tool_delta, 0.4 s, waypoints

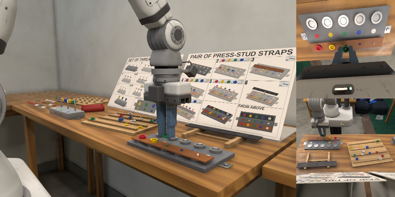R 42 155 549, 0 100 0, 68 0 -73, 18. Camera 212, 0 13 99, 100 2 0

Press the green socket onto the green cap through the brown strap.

R501501520500500500482
